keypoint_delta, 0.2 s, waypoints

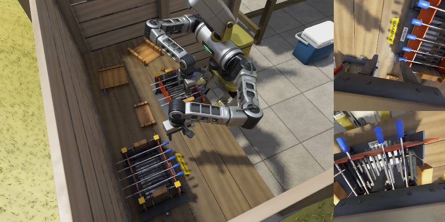R 67 945 771, 0 100 0, 39 0 -92, 22. L 9 889 463, 0 100 0, -92 0 -40, 60. Base. Camera 1096, -3 83 56, 100 4 0

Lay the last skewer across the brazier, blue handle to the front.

R497477502499500499498500499 B500500500
